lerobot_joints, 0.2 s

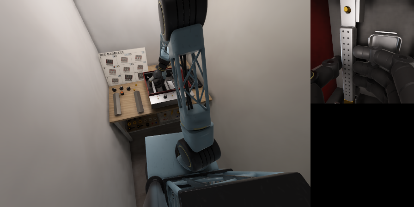R joints -16 35 -16 110 37 43 57, 669 105 68, -4 26 -97, 11 -96 -26, 17, tips 0 -47 177, 30 -7 162, 0 -7 162, -30 -7 162. Torso joints 497. Base. Camera 9 195 795, 53 -7 -84, -13 -99 0
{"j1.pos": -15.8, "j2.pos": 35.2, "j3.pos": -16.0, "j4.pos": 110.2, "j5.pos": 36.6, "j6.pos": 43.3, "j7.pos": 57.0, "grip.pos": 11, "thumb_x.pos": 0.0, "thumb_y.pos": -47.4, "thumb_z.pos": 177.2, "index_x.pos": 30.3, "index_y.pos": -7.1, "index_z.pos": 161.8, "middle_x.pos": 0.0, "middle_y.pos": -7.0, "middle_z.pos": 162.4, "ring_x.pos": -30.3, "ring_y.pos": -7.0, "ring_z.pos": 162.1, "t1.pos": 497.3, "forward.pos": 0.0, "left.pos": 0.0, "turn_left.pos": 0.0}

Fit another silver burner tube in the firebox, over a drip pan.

{"j1.pos": -15.5, "j2.pos": 35.7, "j3.pos": -15.8, "j4.pos": 110.2, "j5.pos": 36.9, "j6.pos": 43.0, "j7.pos": 56.7, "grip.pos": 2, "thumb_x.pos": 0.0, "thumb_y.pos": -22.5, "thumb_z.pos": 172.3, "index_x.pos": 30.3, "index_y.pos": -17.3, "index_z.pos": 154.0, "middle_x.pos": 0.0, "middle_y.pos": -16.9, "middle_z.pos": 155.1, "ring_x.pos": -30.3, "ring_y.pos": -16.9, "ring_z.pos": 154.8, "t1.pos": 497.3, "forward.pos": 0.2, "left.pos": 0.0, "turn_left.pos": 0.0}
